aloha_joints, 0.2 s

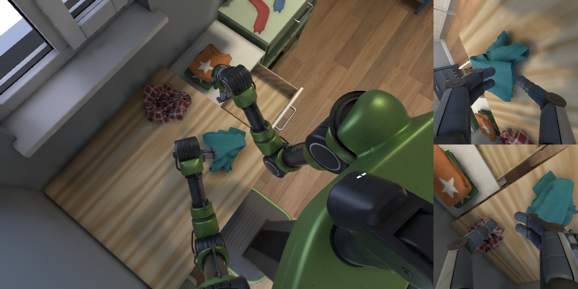R joints 10 3 132 -9 -91 -167, 485 -309 972, 9 1 -100, -89 45 -8, 30, tips 0 -24 146, 12 23 146, -12 24 146. L joints -38 7 105 -5 -112 -85, 373 -97 850, -30 -49 -82, 43 70 -58, 35, tips 0 26 145, 12 -26 147, -12 -26 147. Torso joints 604. Base. Camera 210 106 1918, 15 -24 -96, -79 -61 3
[-0.665, 0.126, 1.834, -0.093, -1.963, -1.491, 0.28, 0.000, 0.026, 0.145, 0.012, -0.026, 0.147, -0.012, -0.026, 0.147, 0.178, 0.050, 2.311, -0.164, -1.596, -2.910, 0.24, 0.000, -0.024, 0.146, 0.012, 0.023, 0.146, -0.012, 0.024, 0.146, 0.604, 0.000, 0.000, 0.000]

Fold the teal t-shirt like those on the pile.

[-0.703, 0.116, 1.778, -0.090, -1.901, -1.447, 0.28, 0.000, 0.027, 0.145, 0.012, -0.027, 0.147, -0.012, -0.027, 0.147, 0.178, 0.050, 2.312, -0.164, -1.596, -2.910, 0.24, 0.000, -0.025, 0.145, 0.012, 0.023, 0.146, -0.012, 0.023, 0.146, 0.604, 0.000, 0.000, 0.000]
